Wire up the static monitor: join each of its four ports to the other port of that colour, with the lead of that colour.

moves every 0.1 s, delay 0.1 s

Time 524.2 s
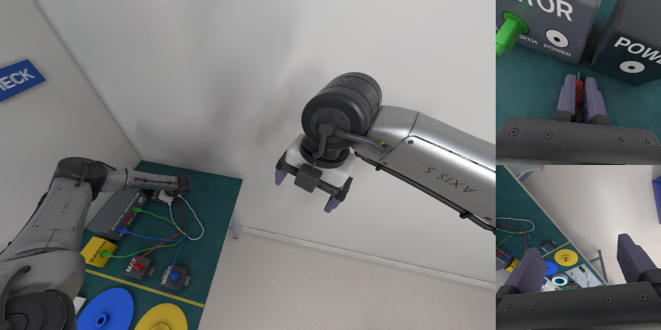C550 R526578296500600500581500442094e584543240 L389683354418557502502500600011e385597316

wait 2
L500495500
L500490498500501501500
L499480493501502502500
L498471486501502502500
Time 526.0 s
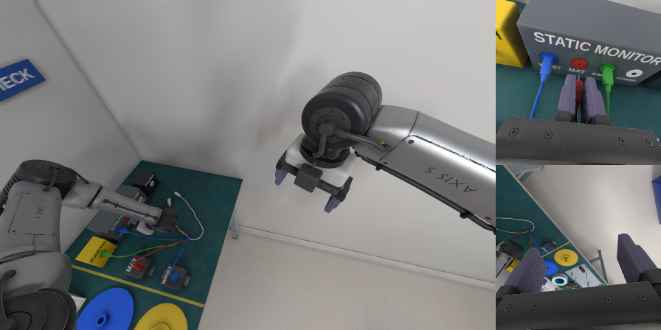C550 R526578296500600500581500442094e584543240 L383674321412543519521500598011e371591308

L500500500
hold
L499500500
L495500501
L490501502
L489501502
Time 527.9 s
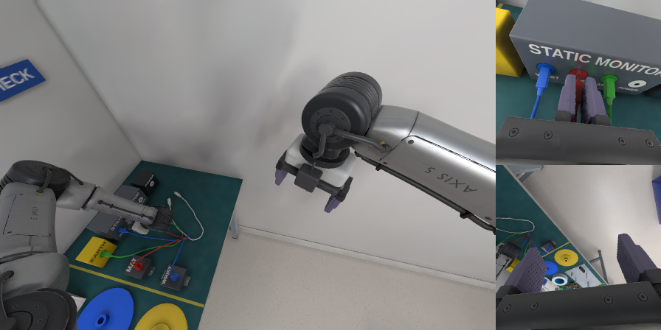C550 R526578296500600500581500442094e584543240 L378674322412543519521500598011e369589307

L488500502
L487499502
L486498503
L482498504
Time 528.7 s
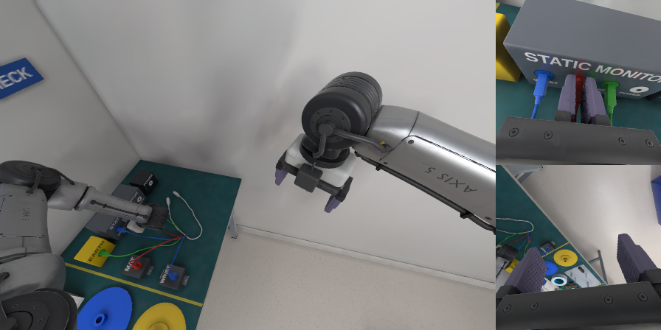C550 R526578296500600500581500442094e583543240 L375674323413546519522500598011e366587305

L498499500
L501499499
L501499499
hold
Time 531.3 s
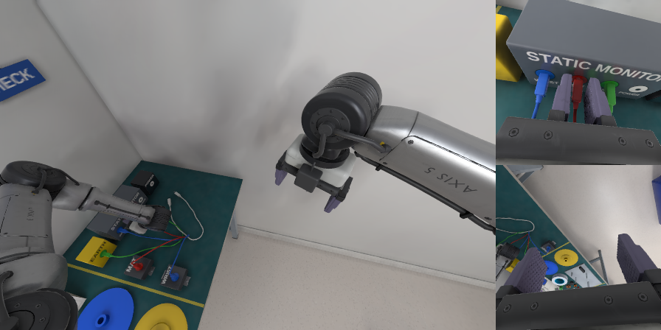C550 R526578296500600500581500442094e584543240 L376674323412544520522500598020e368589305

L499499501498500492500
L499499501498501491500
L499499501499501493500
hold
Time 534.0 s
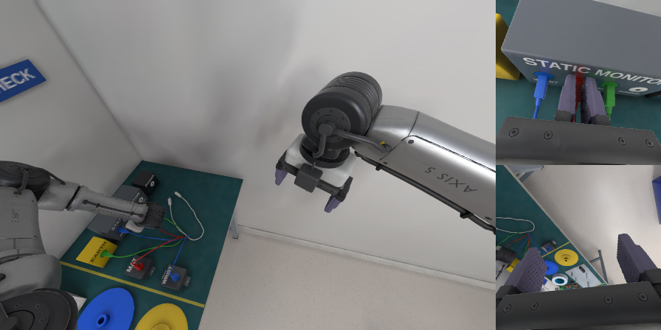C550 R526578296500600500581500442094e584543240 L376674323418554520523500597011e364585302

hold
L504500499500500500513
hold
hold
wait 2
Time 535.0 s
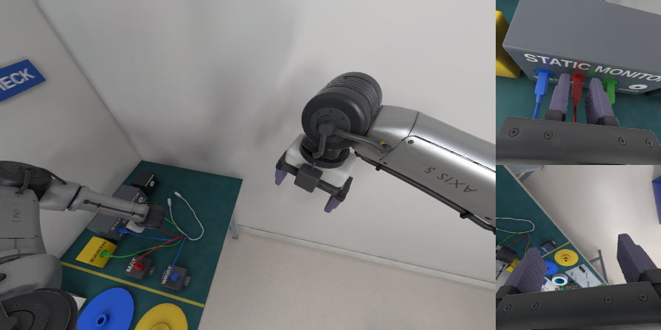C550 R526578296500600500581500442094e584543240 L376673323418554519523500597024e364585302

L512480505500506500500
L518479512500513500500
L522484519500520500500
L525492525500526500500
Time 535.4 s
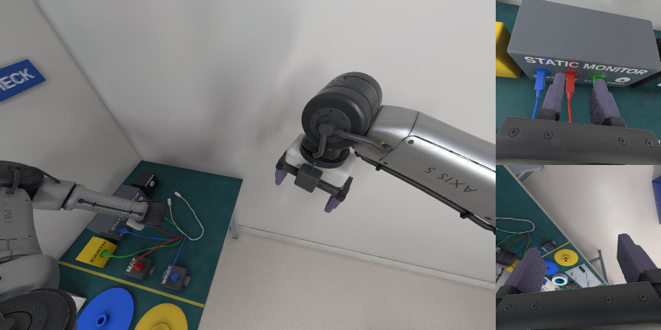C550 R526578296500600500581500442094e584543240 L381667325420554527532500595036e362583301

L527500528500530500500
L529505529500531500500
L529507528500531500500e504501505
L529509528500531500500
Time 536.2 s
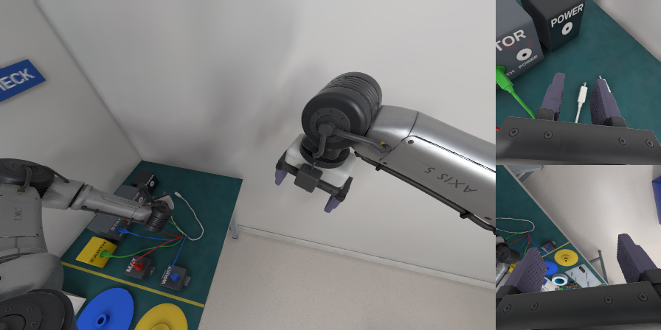C550 R526578296500600500581500442094e584543240 L402669345461554574588500547036e366585304

hold
hold
hold
hold
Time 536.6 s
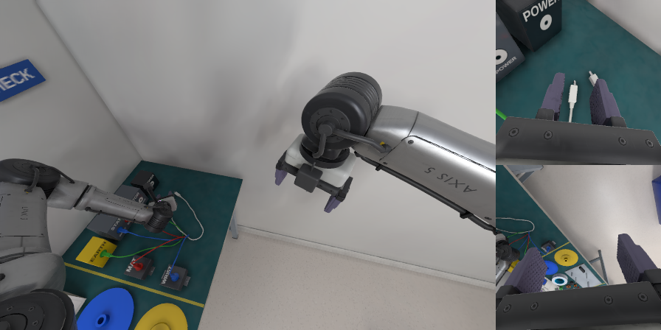C550 R526578296500600500581500442094e584543240 L406673348471554579594500535036e367586305

L499507501500500499489
L498515503500499499500
L498521503
L499521502
L499517501
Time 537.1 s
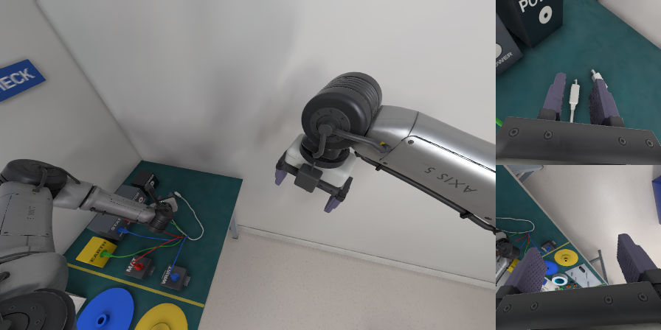C550 R526578296500600500581500442094e584543240 L405678349471554579594499535029e369589307

L499510500
L500505500
hold
hold
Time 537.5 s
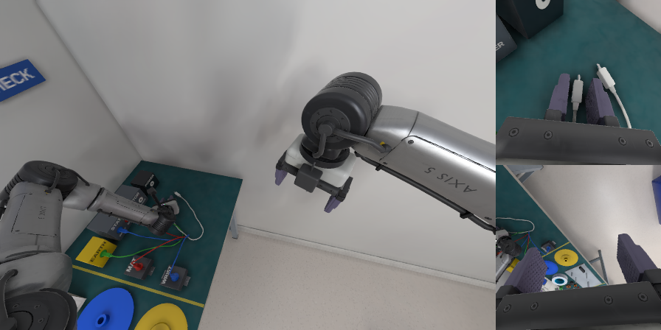C550 R526578296500600500581500442094e584543240 L405684349471555579594499535025e372592308

L500499500500500500475
hold
hold
hold
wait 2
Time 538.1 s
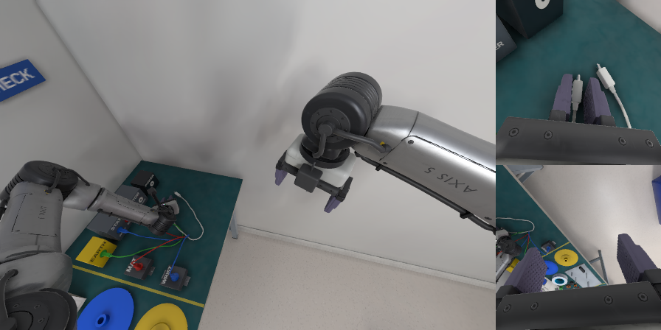C550 R526578296500600500581500442094e584543240 L405683350471555579594499535015e372592308

hold
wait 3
L500497500
L499492500500498500500
L496484499500494500500
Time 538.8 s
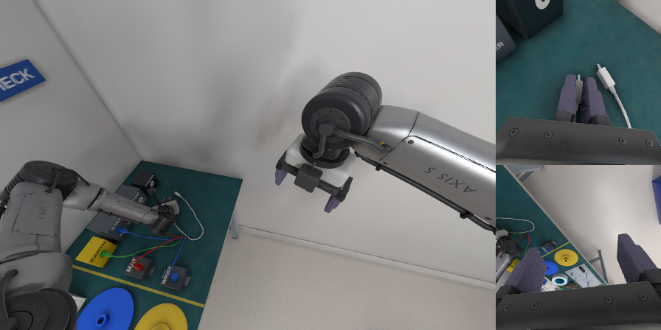C550 R526578296500600500581500442094e584543240 L405683350471555579594499535011e371591308

L493479498500488500500
L490480497500482500500
L487484496500476500500
L485491495500473501500e508500507
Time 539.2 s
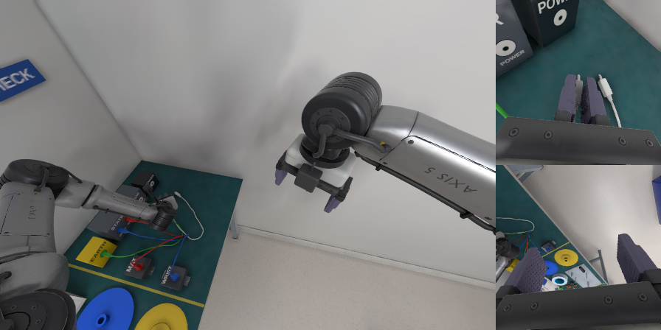C550 R526578296500600500581500442094e584543240 L402676349459555573587499549011e369588307

L484497494500472501500e510501509
L484500494500472500500
L484500493500472500500
L485500493500472500500
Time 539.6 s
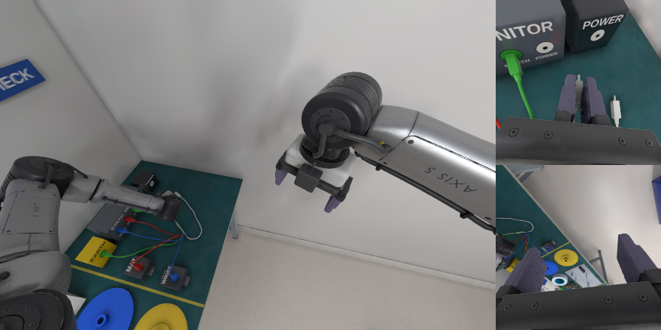C550 R526578296500600500581500442094e584543240 L396673346434554552562499579011e372588309

L485500494500474500500
L485500496500479500500
L485500498500485500500
L488500499500492500500
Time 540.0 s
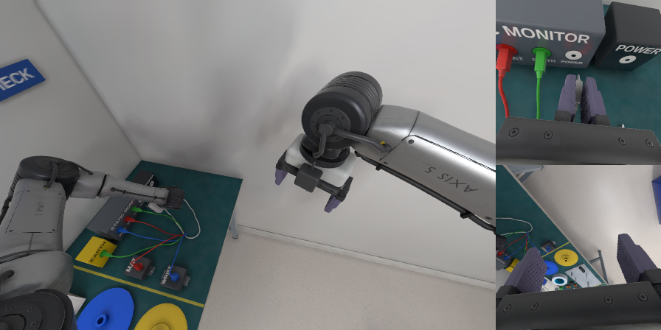C550 R526577296500600500581500442094e584543240 L390673344420554526530499595011e374590311

L492500500500497500500
L496500501
hold
hold
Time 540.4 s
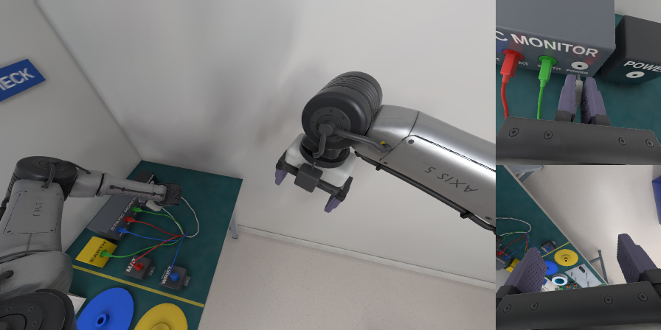C550 R526578296500600500581500442094e584543240 L386673344418554520523499597011e373589310

hold
L495500501
L490500501
L489500502
L492500501
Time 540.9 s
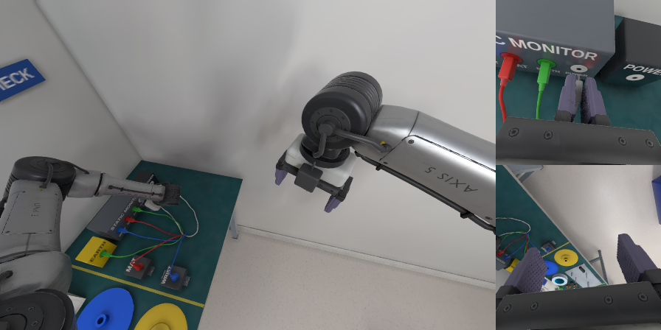C550 R526577296500600500581500442094e584543240 L384673344419554520523499597011e372589309

L495500502
L495500501
L495500501
hold
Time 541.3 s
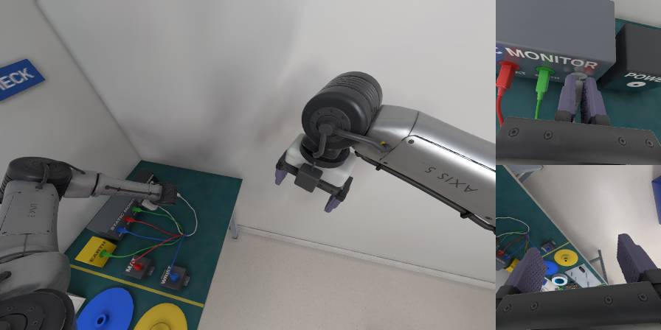C550 R526577296500600500581500442094e584543240 L382674345419555520523500597011e371588309

hold
L492499502
L488499503
L484498504
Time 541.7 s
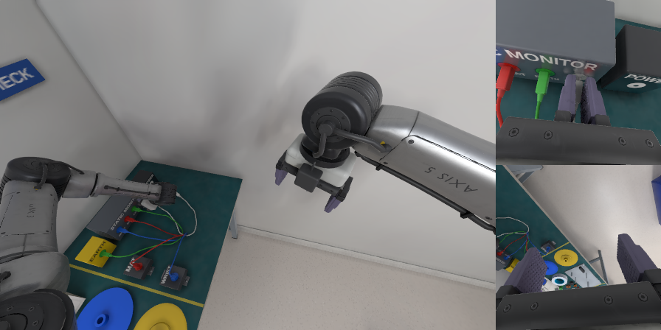C550 R526578296500600500581500442094e583543240 L381674345419555520523500597011e371588308

L481498504
L481498504
hold
L489498502
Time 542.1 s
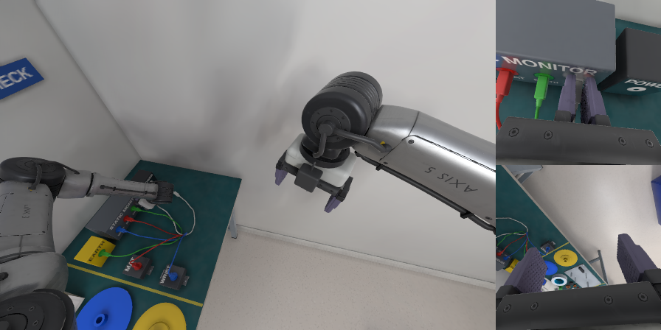C550 R526577296500600500581500442094e583543240 L380673345420557520524500597011e369587307

L494499501
L498500500
L501500499
L502500499
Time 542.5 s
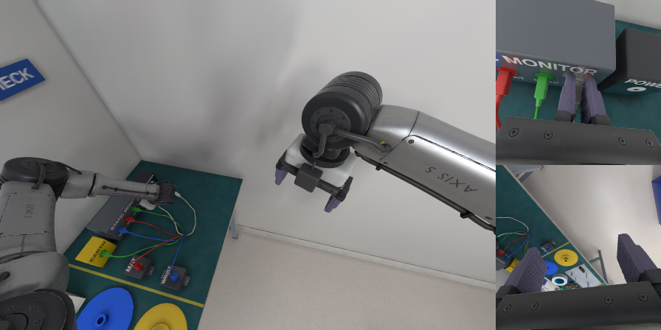C550 R526577296500600500581500442094e583543240 L380674345419555520524499597011e370587308

hold
hold
L501500499499499500513
hold
hold
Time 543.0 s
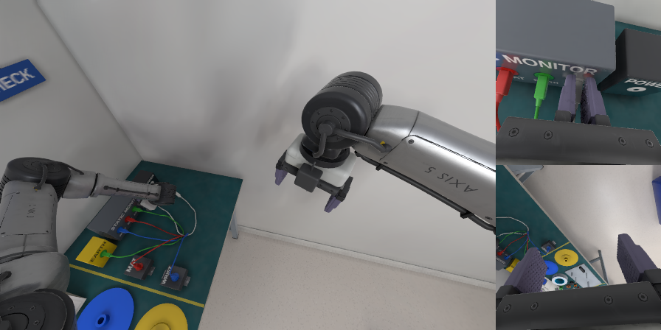C550 R526577296500600500581500442094e584543239 L380674345418554520523499597011e371588308

L502500499500500500500
hold
hold
L501497500
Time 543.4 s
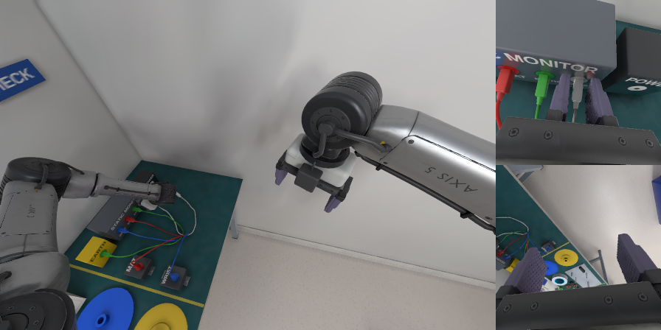C550 R526578296500600500581500442094e584543240 L381674345418555519523500597024e371588308

L503493499
L509490501500502500512
L518488504500504500500
L531492511500509500500
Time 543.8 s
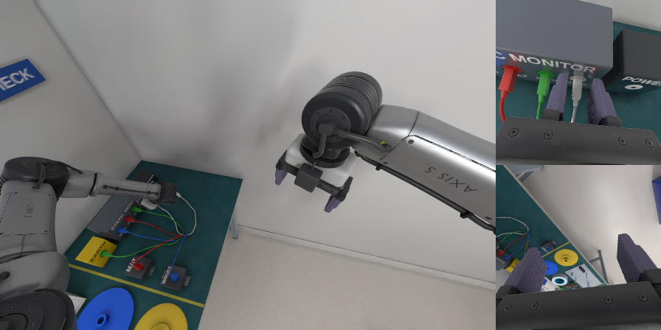C550 R526578296500600500581500442094e584543240 L382671345419555520524500597033e370587308

L542500518500514500500e520506515
L549507523500518500500
L551509524500519500500
L545509520500517500500
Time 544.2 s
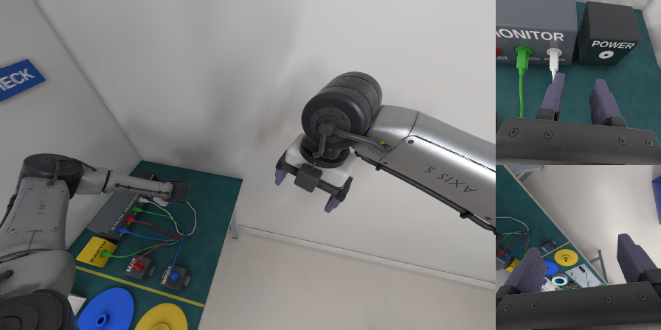C550 R526578296500600500581500442094e584543240 L398670352423554534541500591036e378590313

L532507515500512500500
L518504509500507500500
L507501504
hold
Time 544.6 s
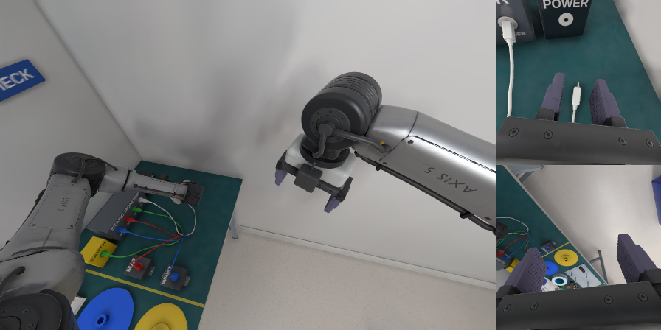C550 R526578296500600500581500442094e584543240 L412673358431554547556500583036e386594318

L500500500
hold
L500504500500501500489
L498511501
L498518502
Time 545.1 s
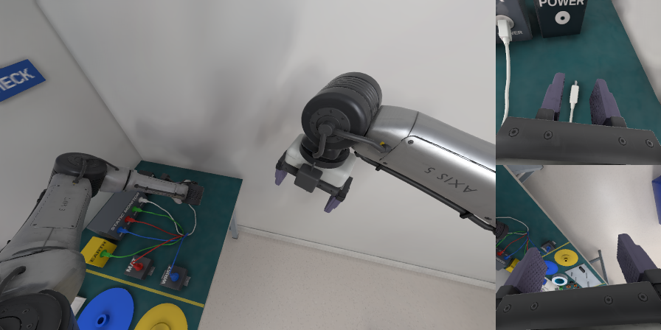C550 R526578296500600500581500442094e584543240 L412674358431554548557500582036e386594318

L499521502
L499518501
L499514500
L499508500
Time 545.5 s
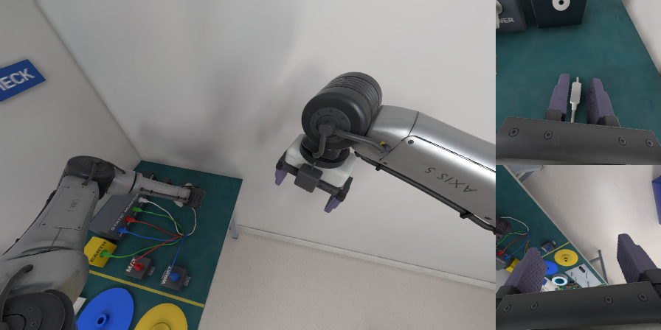C550 R526578296500600500581500442094e584543240 L412681359431554548557500582025e389598318

hold
hold
L501500500500500500475
hold
hold
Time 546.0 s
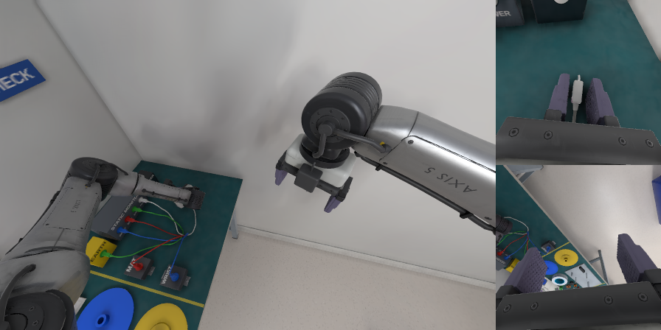C550 R526578296500600500581500442094e584543240 L412683359431554548558500582025e390599318

hold
hold
hold
hold
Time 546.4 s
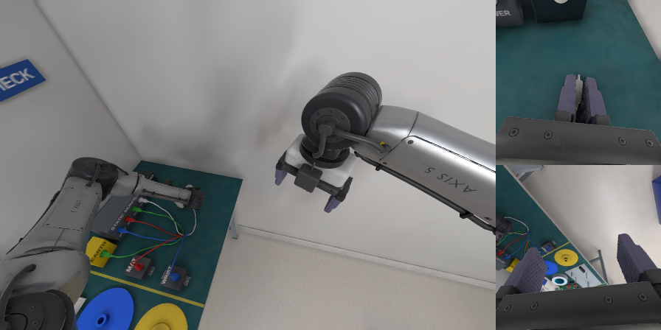C550 R526578296500600500581500442094e584543240 L412683359431554548557500582011e390599318

hold
L500496500
L499492500500499500500
L495484502500496500500
L489479504500493500500e492486500
L479479508500487500500
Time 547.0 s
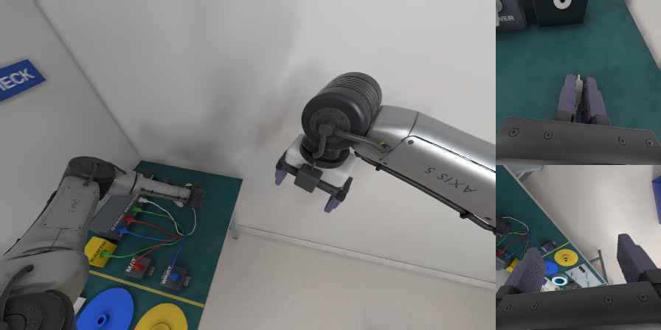C550 R526578296500600500581500442094e584543240 L411680359430554547556500583011e389598318

L472484510500481500500
L467492511500479500500
L467497511500481500500
L470500509500487500500
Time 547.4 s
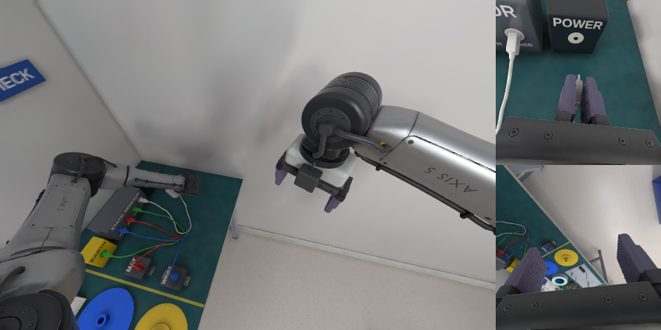C550 R526578296500600500581500442094e584543240 L403674362423555532539500592011e386594318

L476500506500493500500
L484500504
L491500502
L496500501
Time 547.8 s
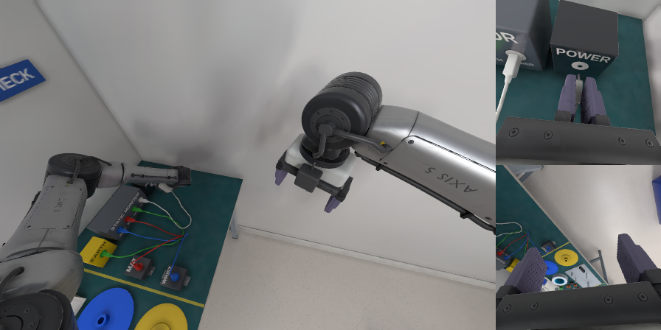C550 R526578296500600500581500442094e584543240 L391674366418555519523500597011e384593316

hold
hold
hold
L499500501
L497500501
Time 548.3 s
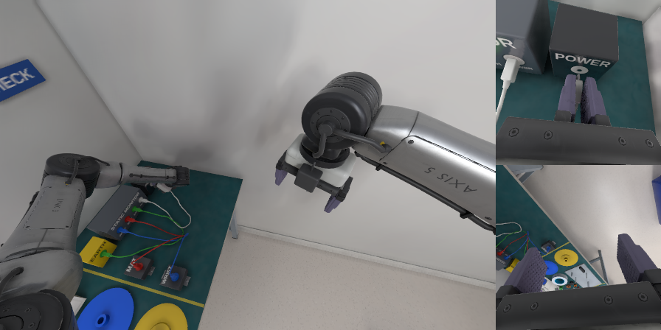C550 R526578296500600500581500442094e584543240 L390674366419555519523500597011e383593316

L495500501
L495500501
L494500502
L494500502
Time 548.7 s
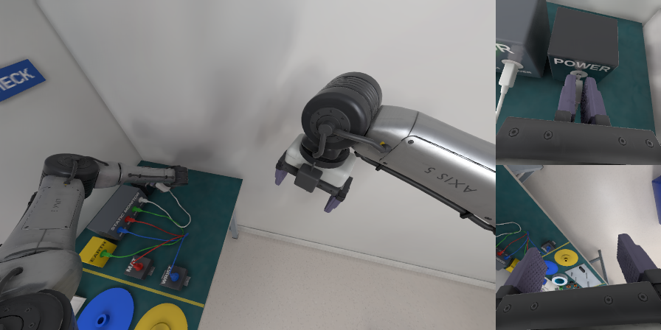C550 R526578296500600500581500442094e584543240 L388674366418555519523500597011e383593316

hold
hold
hold
L492499502
L488499503
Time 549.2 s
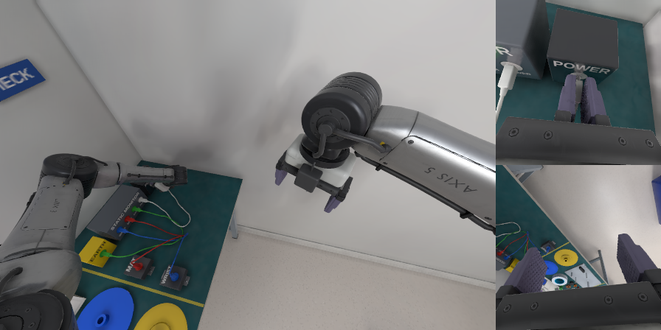C550 R526578296500600500581500442094e584543240 L387674367419555519523500597011e382593316

L484498504
L482498505
L481498505
hold
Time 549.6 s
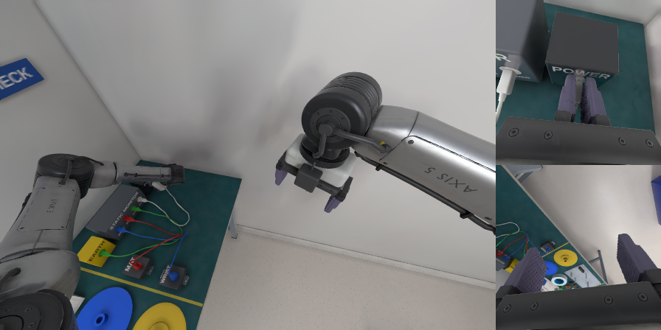C550 R526578296500600500581500442094e583543240 L385674367420556519523500597011e380592315

L490498503
L494499502
L499499500
L502500500
